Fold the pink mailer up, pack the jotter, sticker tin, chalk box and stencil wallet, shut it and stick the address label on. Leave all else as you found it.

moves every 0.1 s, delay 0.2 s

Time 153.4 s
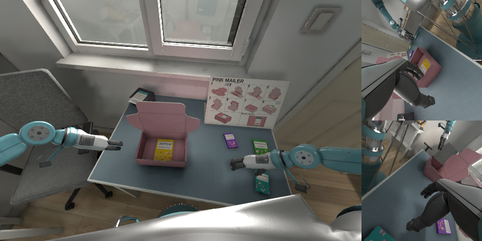C553 R576644291500600499404500529081t515499625i521595626m505595625e636542255 L428625312501594534400499503062t515492625i521414625m504415625e373560238

R539509488500503500500
R526506492
R511502497
hold
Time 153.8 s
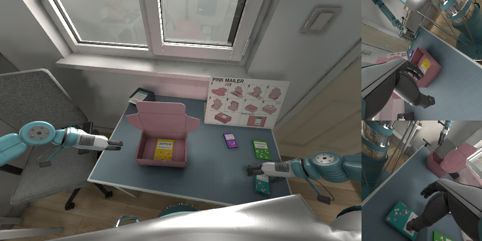C553 R592647286500600499406500534081t515499625i521595626m505595625e637537252 L428625312501594534400499503062t515492625i521414625m504415625e373560238

hold
hold
hold
R499500500
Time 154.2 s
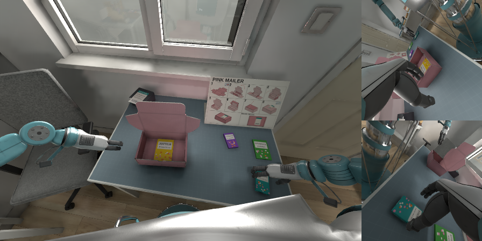C553 R594647285500600500406500533081t515499625i521595626m505595625e637537252 L428625312501594534400499503062t515492625i521414625m504415625e373560238

hold
R499500500
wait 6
R501503500
R501505500
R501506500
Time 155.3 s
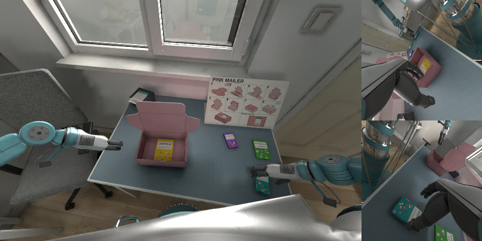C553 R593648285500600500406500533081t515499625i521595626m505595625e637538252 L428625312501594534400499503062t515492625i521414625m504415625e373560238

R501506499
R502507499
R502507499500499500500
R502506500
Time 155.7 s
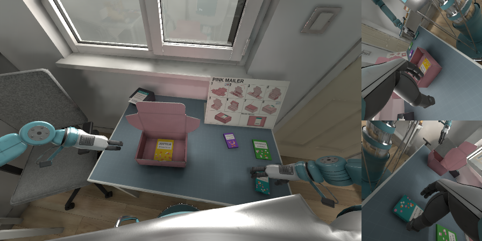C553 R594650285500600500406500533081t515499625i521595626m505595625e637540253 L428625312501594534400499503062t515492625i521414625m504415625e373560238

R501506500
R501506500
R501508499500499500500
R501511499e499511499 Le501500500
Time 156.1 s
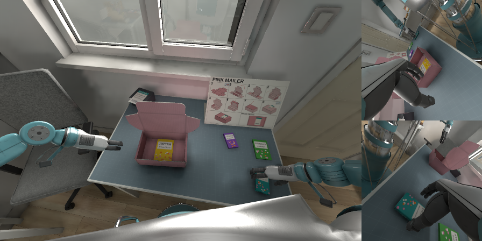C553 R594653285500600500405500532081t515499625i521595626m505595625e636542254 L428625312501594534400499503062t515492625i521414625m504415625e373560238

R500513499e499513497 Le500501500
R500509499500501500500e500510495
R500503500
hold
